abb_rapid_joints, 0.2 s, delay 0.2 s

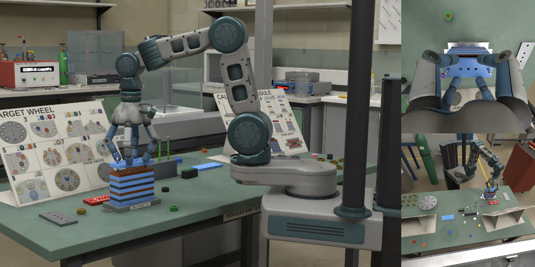R joints -14 10 6 108 0 66 -10, 560 68 1006, 0 0 -100, 97 25 0, 59, tips 0 -39 157, 39 0 157, 0 39 157, -39 0 157. Torso joints 581. Base. Camera -112 1550 1342, 30 -94 -16, -95 -30 1
MoveAbsJ [-14.4,9.9,5.9,107.9,0.0,66.0,-10.2], vmax, fine, tool0;
g_MoveTo 59.1;
Set_thumb [0.0,-39.1,156.8];
Set_index [39.2,0.0,156.9];
Set_middle [0.0,39.0,156.6];
Set_ring [-39.1,0.0,156.6];
Set_torso [581.2];
Set_base [0.0,0.0,0.0];

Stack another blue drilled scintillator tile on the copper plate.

MoveAbsJ [-14.4,10.0,6.9,110.1,0.0,62.9,-10.3], vmax, fine, tool0;
g_MoveTo 44.4;
Set_thumb [0.0,-27.2,153.5];
Set_index [20.3,0.0,150.8];
Set_middle [0.0,21.0,150.6];
Set_ring [-21.1,0.0,150.6];
Set_base [0.2,0.0,0.0];
